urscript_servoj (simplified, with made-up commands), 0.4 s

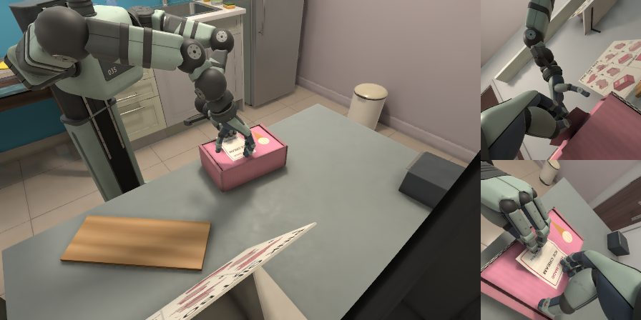R joints 118 19 51 79 46 -23 -65, 572 -119 921, -20 -22 -95, 71 63 -30, 67, tips 12 3 104, 18 86 104, 4 78 106, -11 76 102. L joints 81 21 45 103 -67 34 -118, 529 -59 919, 67 -54 -50, -39 32 -86, 0, tips 13 -36 103, 18 -45 105, 4 -45 105, -11 -43 102. Torso joints 690. Base. Camera 833 -638 1379, -31 69 -65, 92 39 -3
right: servoj([2.0597, 0.3233, 0.8832, 1.3778, 0.7976, -0.3974, -1.1388])
right: rq_move(45)
right: set_thumb([0.012, 0.003, 0.104])
right: set_index([0.018, 0.086, 0.104])
right: set_middle([0.004, 0.078, 0.106])
right: set_ring([-0.011, 0.076, 0.102])
left: servoj([1.4196, 0.3600, 0.7909, 1.8023, -1.1769, 0.5966, -2.0515])
left: rq_move(255)
left: set_thumb([0.013, -0.036, 0.103])
left: set_index([0.018, -0.045, 0.105])
left: set_middle([0.004, -0.045, 0.105])
left: set_ring([-0.011, -0.043, 0.102])
set_torso([0.690])
set_base([0.000, 0.000, 0.0000])

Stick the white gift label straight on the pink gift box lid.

right: servoj([2.0567, 0.3165, 0.8792, 1.3736, 0.8032, -0.4010, -1.1373])
right: rq_move(57)
right: set_index([0.018, 0.077, 0.105])
right: set_middle([0.003, 0.078, 0.106])
right: set_ring([-0.011, 0.077, 0.102])
left: servoj([1.4212, 0.3613, 0.7889, 1.8021, -1.1740, 0.5913, -2.0465])
left: set_thumb([0.013, -0.047, 0.099])
left: set_index([0.017, -0.036, 0.101])
left: set_middle([0.004, -0.043, 0.104])
left: set_ring([-0.011, -0.042, 0.102])
set_base([0.000, 0.000, -0.0006])
